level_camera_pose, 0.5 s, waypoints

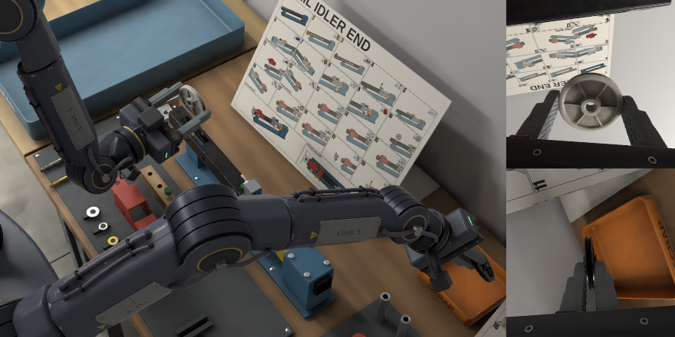R 359 1104 702, 67 73 12, -72 68 -13, 8. L -114 1035 992, 71 0 70, -69 -21 69, 64. Base. Camera 1206, 0 78 63, 100 0 0
R590776425567573512428568487008 L471759498571500570431479569064 B500500500

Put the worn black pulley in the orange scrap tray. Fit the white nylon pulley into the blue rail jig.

R598787422567573512428568487000 L471759498571500570431479569054
